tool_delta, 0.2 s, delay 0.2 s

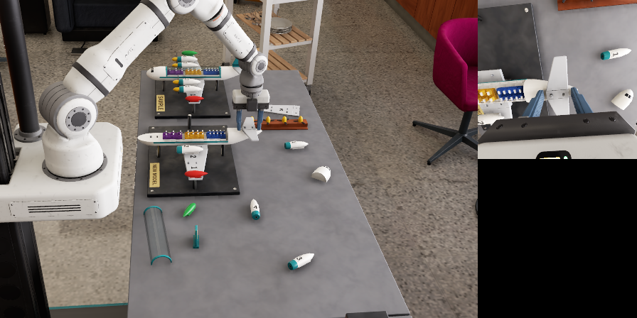R 80 947 1616, 0 100 0, 99 0 11, 54. Base. Camera 1073, 3 55 83, 100 -5 0

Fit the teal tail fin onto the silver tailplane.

R478490479500500499468
